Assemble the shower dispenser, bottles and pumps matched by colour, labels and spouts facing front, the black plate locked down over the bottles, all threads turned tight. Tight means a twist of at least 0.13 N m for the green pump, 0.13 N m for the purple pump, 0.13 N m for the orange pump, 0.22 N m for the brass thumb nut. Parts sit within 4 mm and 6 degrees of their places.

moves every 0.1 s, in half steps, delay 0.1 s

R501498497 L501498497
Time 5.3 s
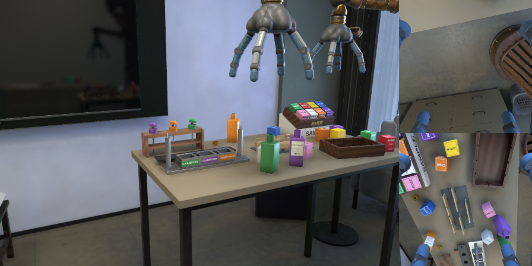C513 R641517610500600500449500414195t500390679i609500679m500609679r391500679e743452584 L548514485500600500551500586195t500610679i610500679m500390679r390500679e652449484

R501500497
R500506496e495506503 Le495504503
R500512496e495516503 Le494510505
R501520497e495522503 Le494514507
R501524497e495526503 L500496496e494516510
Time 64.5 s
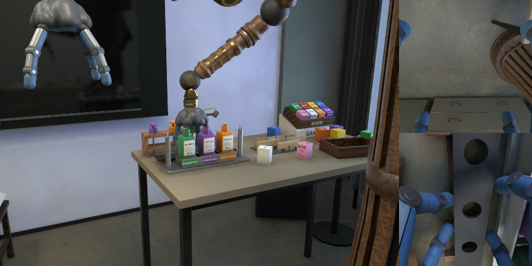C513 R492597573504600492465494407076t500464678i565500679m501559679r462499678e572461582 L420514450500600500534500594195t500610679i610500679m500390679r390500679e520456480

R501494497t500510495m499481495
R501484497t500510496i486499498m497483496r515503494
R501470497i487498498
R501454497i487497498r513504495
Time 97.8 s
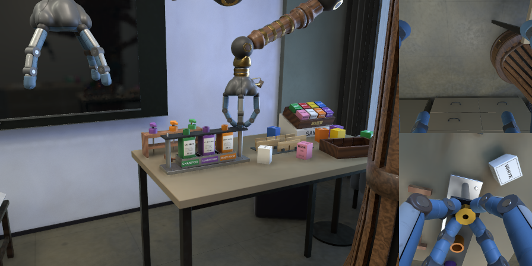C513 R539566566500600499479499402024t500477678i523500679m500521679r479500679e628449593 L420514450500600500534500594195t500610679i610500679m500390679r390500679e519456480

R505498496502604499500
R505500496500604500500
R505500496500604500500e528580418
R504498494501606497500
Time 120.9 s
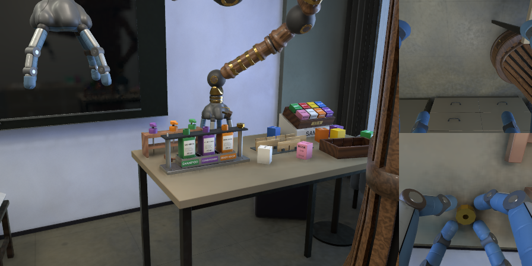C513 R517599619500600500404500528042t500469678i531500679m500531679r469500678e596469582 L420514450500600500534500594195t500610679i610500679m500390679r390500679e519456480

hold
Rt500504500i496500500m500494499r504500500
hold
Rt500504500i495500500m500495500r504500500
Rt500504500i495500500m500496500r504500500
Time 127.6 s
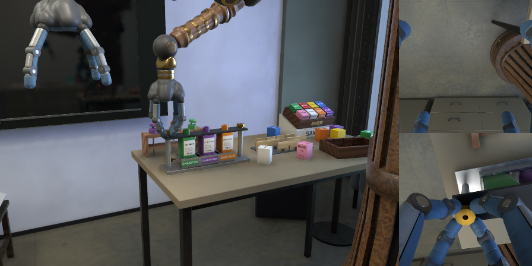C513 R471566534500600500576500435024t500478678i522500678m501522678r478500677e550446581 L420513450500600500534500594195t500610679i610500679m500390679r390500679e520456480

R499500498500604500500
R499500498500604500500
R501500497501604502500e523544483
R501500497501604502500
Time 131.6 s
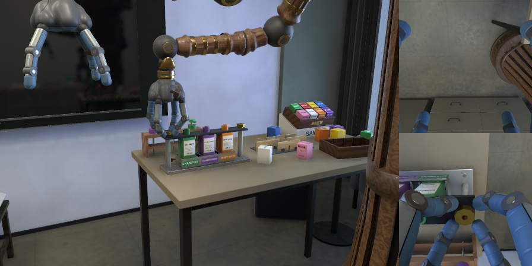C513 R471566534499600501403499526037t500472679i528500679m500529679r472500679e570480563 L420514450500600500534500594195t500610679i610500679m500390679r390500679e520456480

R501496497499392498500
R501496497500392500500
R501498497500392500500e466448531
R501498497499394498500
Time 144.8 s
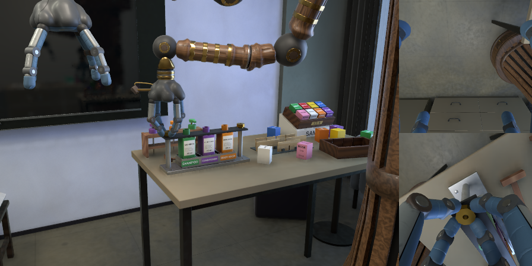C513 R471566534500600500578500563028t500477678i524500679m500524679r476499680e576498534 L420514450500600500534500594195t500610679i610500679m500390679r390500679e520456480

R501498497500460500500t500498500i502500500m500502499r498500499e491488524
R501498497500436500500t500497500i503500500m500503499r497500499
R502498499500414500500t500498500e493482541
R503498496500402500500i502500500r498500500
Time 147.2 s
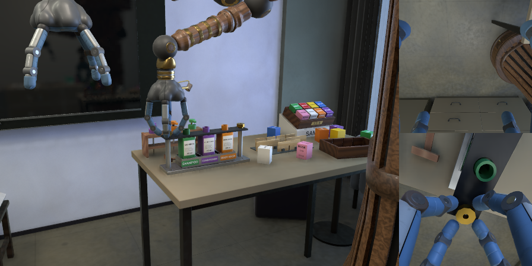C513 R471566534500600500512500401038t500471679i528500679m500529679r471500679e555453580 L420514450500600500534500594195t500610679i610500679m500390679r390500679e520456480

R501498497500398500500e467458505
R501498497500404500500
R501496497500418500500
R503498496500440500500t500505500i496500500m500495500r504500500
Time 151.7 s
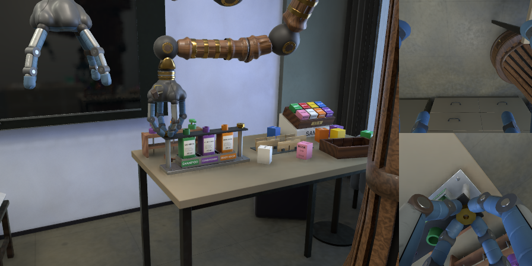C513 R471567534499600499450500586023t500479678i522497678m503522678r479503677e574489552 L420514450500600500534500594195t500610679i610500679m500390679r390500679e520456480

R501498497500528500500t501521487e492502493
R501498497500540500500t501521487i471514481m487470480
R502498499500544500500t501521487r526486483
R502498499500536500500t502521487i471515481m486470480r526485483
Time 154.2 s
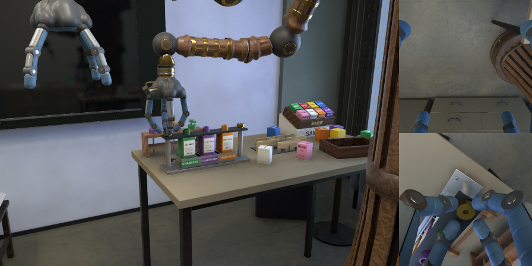C513 R471564534501600500474500596041t500469678i530499678m501530678r471501678e574491549 L420513450500600500534500594195t500610679i610500679m500390679r390500679e520456480

Rr498499501
R501496497
R501482497500498500500
R501468497500494500500e492488517
R501450502500472500500e489476534
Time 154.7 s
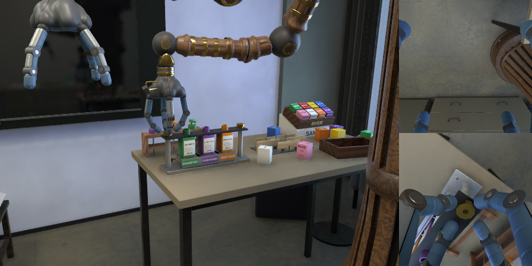C513 R471563534501600500473500596042t500469679i531500679m500531679r469500679e574490550 L420514450500600500534500594195t500610679i610500679m500390679r390500679e520456480

R498440510500446500500t500502500i498500500m500498500r502500500e483464548
R488456532500430500500t500504498i494500498m500495498r505500498e474452558
R482482555499422498500t500501500i498500500m500498500r501500500e470444563
R477496568499418498500e469440561
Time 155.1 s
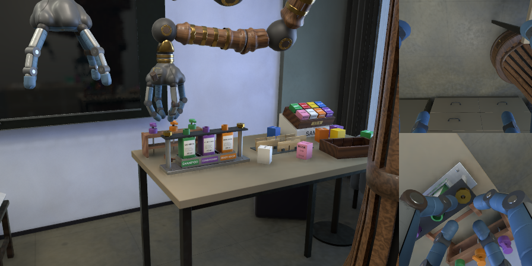C513 R470552538500600501441499581039t500471679i529500679m500529678r471500678e572484559 L420513450500600500534500594195t500610679i610500679m500390679r390500679e520456480

R474496572499418498500t500499501r499500501e468440555
R474496572500418500500e469442548
R476496571498416501500e469444541
R477496568500416500500e467444533
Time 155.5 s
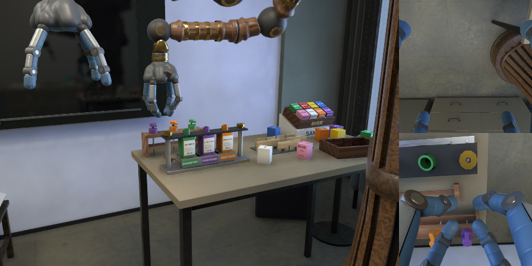C513 R464552554500600501405500531039t500471679i529500679m500529679r471500679e566471571 L420514450500600500534500594195t500610679i610500679m500390679r390500679e520456480

R475496569500418500500e464448526
R475498569500420500500e463452520
R477498568500420500500e466456516
R477498564500422500500e463454511
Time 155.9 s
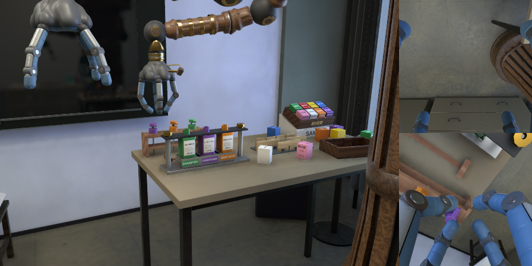C513 R459552569501600500405501470039t500471679i529500679m500529679r471500679e560460578 L420514450500600500534500594195t500610679i610500679m500390679r390500679e520456480

R479500559500424500500e460454508
R486516544501424502500e463470497
R492542526501422502500e467494482
R498548510501438502500e471508476
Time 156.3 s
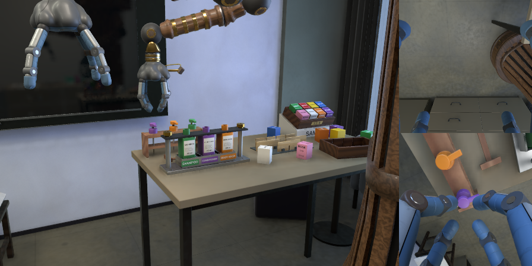C513 R454554583501600500438500422039t500471679i529500679m500529679r471500679e553451580 L420514450500600500534500594195t500610679i610500679m500390679r390500679e520456480

R501540497501464502500
R503522496503484501500
hold
hold
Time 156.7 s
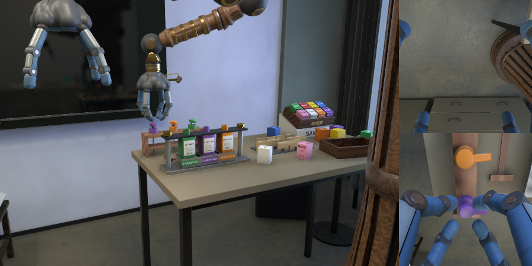C513 R453563584501600500466500406039t500471679i529500679m500529679r471500679e550453577 L420514450500600500534500594195t500610679i610500679m500390679r390500679e520456480

hold
hold
hold
R502498495
hold
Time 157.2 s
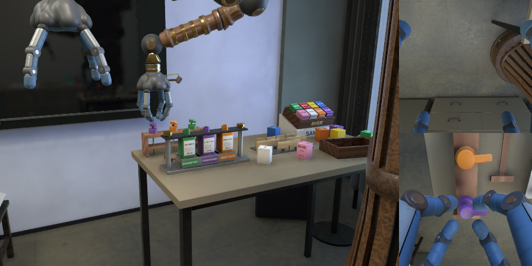C513 R453563584500600501466501406039t500471679i529500679m500529679r471500679e550453577 L420514450500600500534500594195t500610679i610500679m500390679r390500679e520456480

hold
R494502492498500501500
R488508488498498501500
R490516489
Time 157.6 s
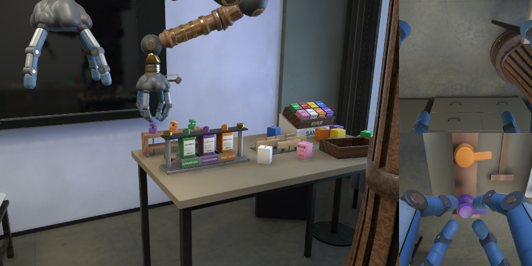C513 R452564583500600500466500406039t500471679i529500679m500529679r471500679e550453577 L420513450500600500534500594195t500610679i610500679m500390679r390500679e520456480

R496520495
R500520496
R501516497
R501510497
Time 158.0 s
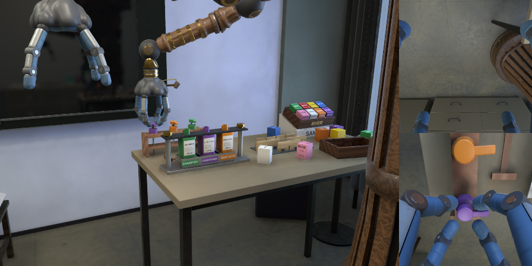C513 R451569583500600500466500406039t500471679i529500679m500529679r471500679e547455573 L420514450500600500534500594195t500610679i610500679m500390679r390500679e520456480

hold
hold
hold
Rt500505500i495500500m500495500r505500500
hold
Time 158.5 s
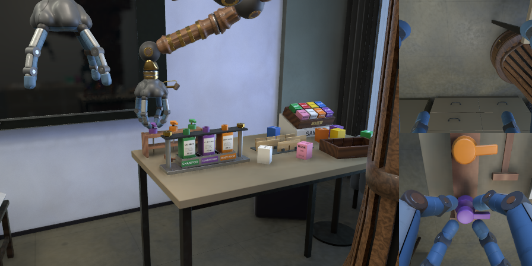C513 R451570583500600500466500406038t500471679i529500679m500529679r471500679e546455572 L420513450500600500534500594195t500610679i610500679m500390679r390500679e520456480

R503496496t500505500i495500500m500495500r505500500
Rt500505500i495500500m500495500r505500500
Rt500505500i495500500m500495500r505500500
Rt500505500i494500500m500495500r505500500
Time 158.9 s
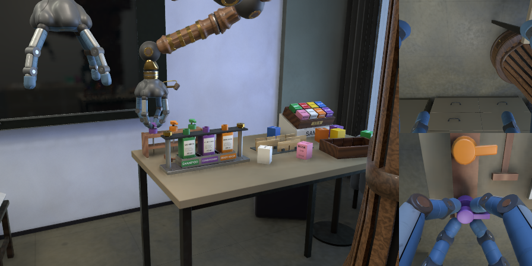C513 R451570583500600500466500406025t500478679i523500679m500523679r477500679e546455572 L420513450500600500534500594195t500610679i610500679m500390679r390500679e520456480

Rt500501500i497500500m500499500r505500500
Rt500506497i492500496m500492496r508500496
Rt500511493i484500490m500483490r516500490
Rt500516491i477500486m500477486r522500486
R501490497
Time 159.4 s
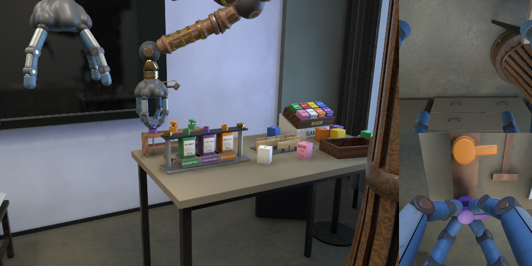C513 R451570583500600500466500406020t500480679i520500679m500520679r480500679e546455572 L420514450500600500534500594195t500610679i610500679m500390679r390500679e520456480

R503476496t500514492i479500487r520500488
R504456498500504500500m500479488
R502436499500514500500e504474522
R501418497500526500500e506468528
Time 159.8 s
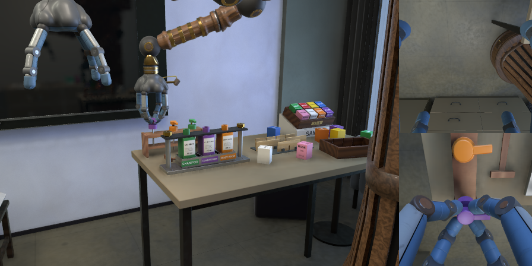C513 R451563583500600500464500407020t500481678i520500678m500520678r480500678e548454575 L420514450500600500534500594195t500610679i610500679m500390679r390500679e520456480

R501406497499536498500e508466527
R501398497497542499500e508468527
R503394496499544498500e507466525
R516402488499548498500e518474525
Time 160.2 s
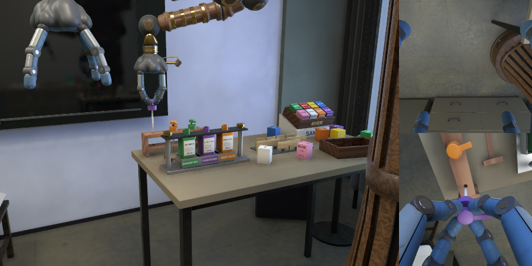C513 R451540583500600500436500423020t500481678i520500678m500520678r480500678e554445584 L420514450500600500534500594195t500610679i610500679m500390679r390500679e520456480

R537414476499554498500e533488524
R561440460499556498500e555506523
R578468450497552499500e563524517
R589490445497546499500e569536510
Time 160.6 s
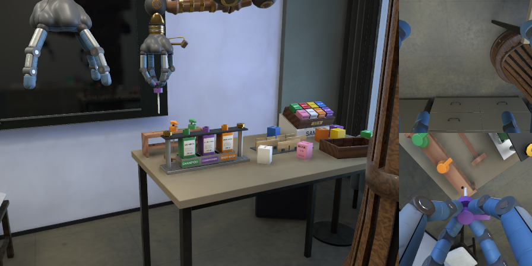C513 R461527577499600500414500450020t500481678i520500678m500520678r480500678e562444589 L420514450500600500534500594195t500610679i610500679m500390679r390500679e520456480

R591498444499544498500e570542503
R590500442499544498500e566544495
R590500442499546498500e566544489
R590500442498546496500e566546485
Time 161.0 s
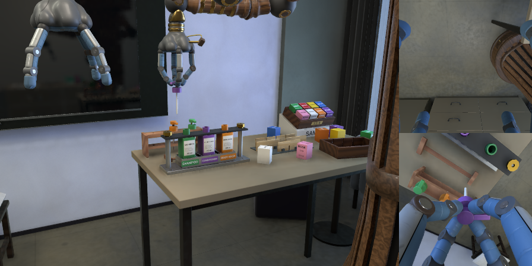C513 R482526564499600500401499486020t500481678i520500678m500520678r480500678e584455590 L420513450500600500534500594195t500610679i610500679m500390679r390500679e520456480

R590502442498544496500e566548480
R586506444499544498500e565550474
R582514448499546498500e564552468
R561524460499540498500e548546466
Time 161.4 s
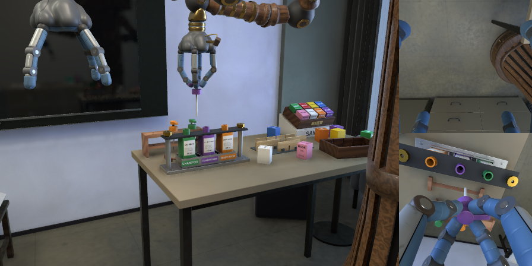C513 R499527554499600500401499515020t500481678i520500678m500520678r480500678e597463587 L420513450500600500534500594195t500610679i610500679m500390679r390500679e520456480

R531532477499528498500e523532474
R510528489498516496500
hold
hold
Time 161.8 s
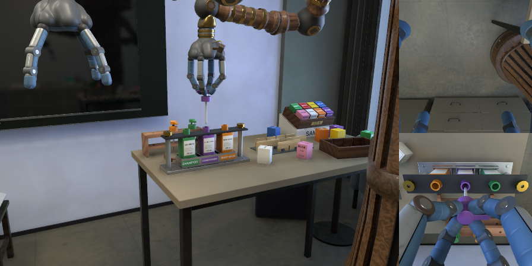C513 R505533550500600500406500533019t500481678i520500678m500520678r480500678e604471581 L420513450500600500534500594195t500610679i610500679m500390679r390500679e519456480

R501498497500500500500
hold
R503502496
R503512496501498502500
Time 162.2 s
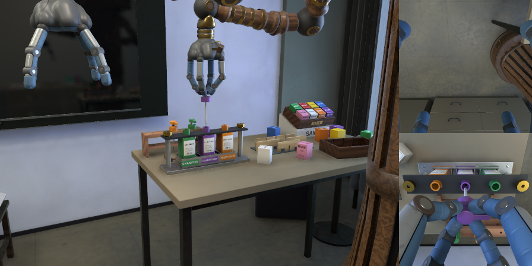C513 R505533550500600499406500534019t500481678i520500678m500520678r480500678e604471581 L420513450500600500534500594195t500610679i610500679m500390679r390500679e520456480

R503526496
R503536496
R501548497
R501558497
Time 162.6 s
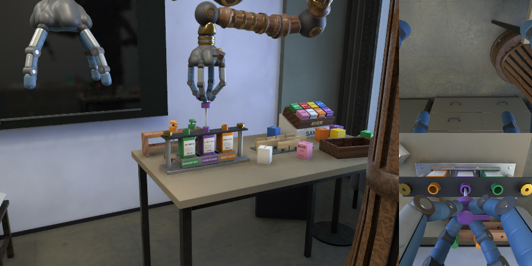C513 R505540550500600500406500533019t500481678i520500678m500520678r480500678e605473579 L420514450500600500534500594195t500610679i610500679m500390679r390500679e520456480

R501560497
R501554497
R501544497
R501530497
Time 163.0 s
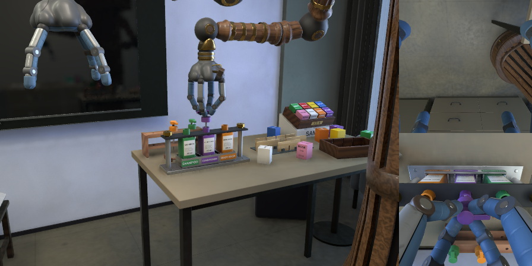C513 R505553550500600500406500533019t500481678i520500678m500520678r480500678e606476576 L420513450500600500534500594195t500610679i610500679m500390679r390500679e520456480

R503516496
hold
R501498497
hold
hold
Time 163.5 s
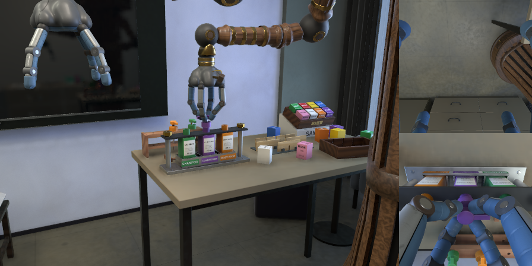C513 R505556550500600500406500533019t500481678i520500678m500520678r480500678e607477575 L420513450500600500534500594195t500610679i610500679m500390679r390500679e520456480

hold
R501502497502500499500e489496505
R499508498
R499506498
R501502497
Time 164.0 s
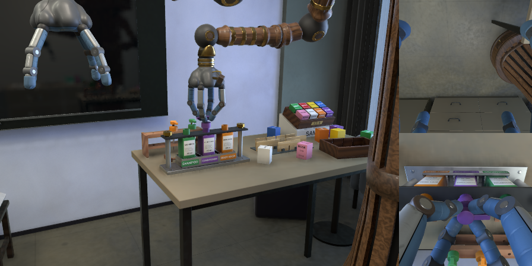C513 R505557550500600500406500533019t500481678i520500678m500520678r480500678e606477575 L420514450500600500534500594195t500610679i610500679m500390679r390500679e520456480

R503500496
R503500496
R501500497
hold
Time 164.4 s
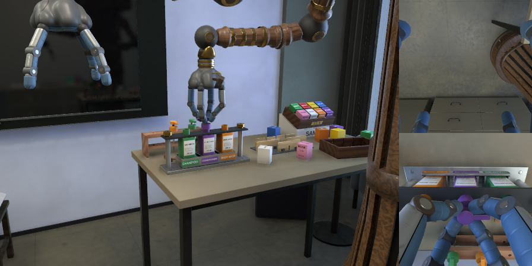C513 R505558550500600500406500533019t500481678i520500678m500520678r480500678e606477575 L420513450500600500534500594195t500610679i610500679m500390679r390500679e520456480

R501500497
R501502497
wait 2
R501500497
hold
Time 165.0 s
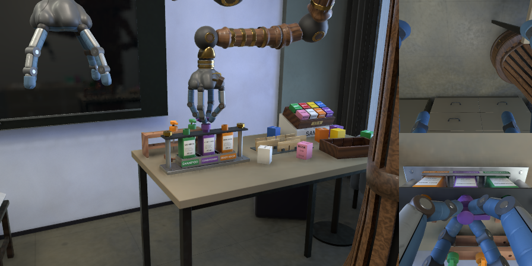C513 R505558550500600500406500533019t500481678i520500678m500520678r481500678e606477575 L420513450500600500534500594195t500610679i610500679m500390679r390500679e519456480

hold
R501502497
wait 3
R501500497
R501500497500508500500
R501500497500518500500
R501500497500538500500i479501488r521499488
R501500497500558500500
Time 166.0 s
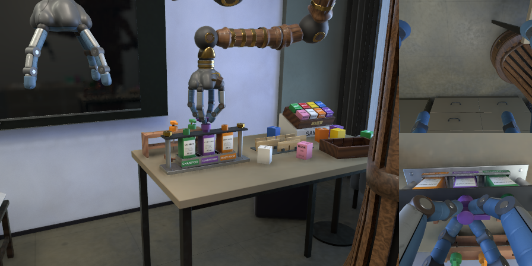C513 R505558550500600500408500539019t500481678i520500678m500520678r481500678e606478574 L420514450500600500534500594195t500610679i610500679m500390679r390500679e519456480

R501500497500564500500
R501500497502562499500t500510494i484501491m500484491r516499491
R501500497502562499500t500504498i494500497m500494497r506500497e501532455
R501500497503560501500t500499500i501500500m500501500r499500500
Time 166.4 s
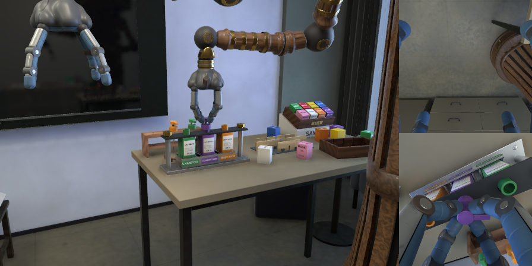C513 R505558550500600500433501575020t500481678i520500678m500520678r481500678e608487564 L420513450500600500534500594195t500610679i610500679m500390679r390500679e519456480

R502500499503538501500t500499500i501500500r499500500
R500498500t500498500i501500500m500502500r498500500
R485490505t500498500i502500500m500502500r498500500
R466480512t500495500i506501500m500506500r494500500
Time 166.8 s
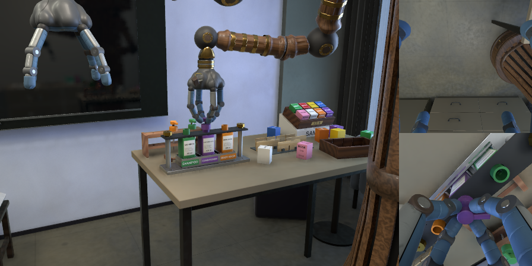C513 R505558550500600500457500590024t500478679i522499679m501522679r478500679e609491557 L420513450500600500534500594195t500610679i610500679m500390679r390500679e520456480

R449484519500500500500t500489499i511501500m500511500r488500499
R443492529t500486497i515500500m500515500r485501498e440482524
R460496546t500485497i515500500m500515500r484500498
R488498559t500491500r491500500
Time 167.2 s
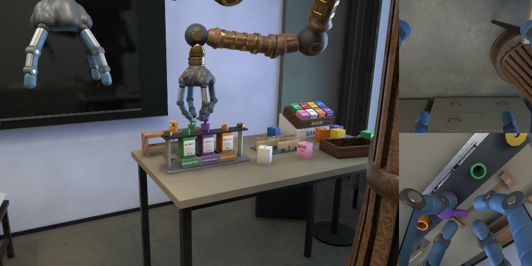C513 R495556555501600500457500590047t500465678i531500679m501532678r466500678e599489560 L420513450500600500534500594195t500610679i610500679m500390679r390500679e520456480

R523498558t500499501r497500501
R550496541
R564498510e556504496
R564500481t500501500r501500500e556508487
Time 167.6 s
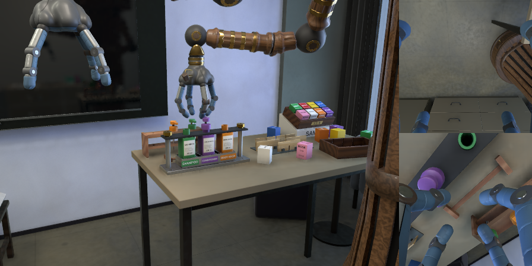C513 R498556567500600500457500590064t500457679i541500679m501542679r457500679e603487563 L420514450500600500534500594195t500610679i610500679m500390679r390500679e520456480

R544500453e536512479
R519500436t500500501e509514478
R487500435
R460502448t500499501
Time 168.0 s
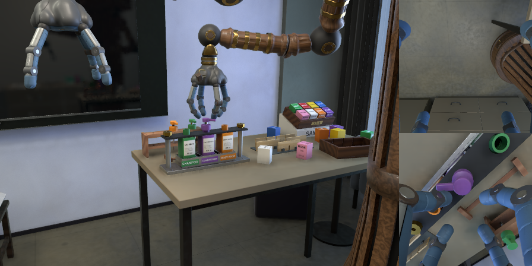C513 R508556559499600500457499590063t500459678i542500679m501542679r458500679e612490559 L421513450500600500534500594195t500610679i610500679m500390679r390500679e519456480

R442502474
R436500506
R453498536t500499500e449482524
R475498556e474478530
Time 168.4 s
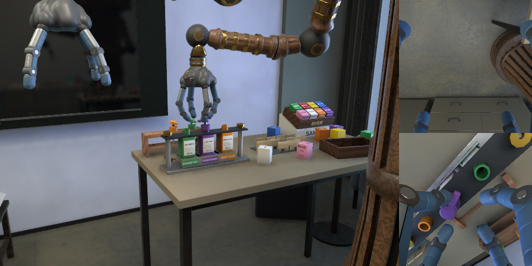C513 R496557554501600500457500590064t500458679i542500679m501542679r458500679e600490558 L420514450500600500534500594195t500610679i610500679m500390679r390500679e519456480

R507498563e507484523
R537498551t500501499e533494513
R558498526e551502500
R565498496
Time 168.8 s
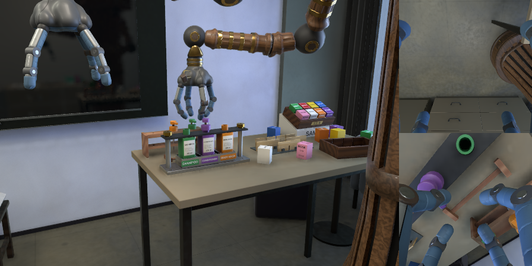C513 R497557566500600500457500590065t500458679i542500679m501542679r458500679e601487562 L420514450500600500534500594195t500610679i610500679m500390679r390500679e520456480

R555500466
R536500445
R512500446
R495502456
